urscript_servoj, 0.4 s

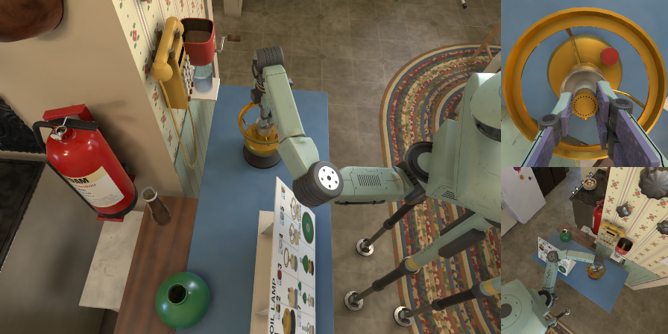R joints -42 113 77 93 66 100 79, 715 -83 221, 0 0 -100, -71 71 0, 24. Torso joints 601. Base. Camera 518 610 1153, 16 -46 -87, -94 -34 0
servoj([-0.7283, 1.9754, 1.3488, 1.6312, 1.1490, 1.7499, 1.3720])
rq_move(203)
set_torso([0.601])
set_base([0.000, 0.000, 0.0000])

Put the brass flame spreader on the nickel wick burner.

servoj([-0.7289, 1.9744, 1.3496, 1.6332, 1.1501, 1.7481, 1.3713])
rq_move(167)
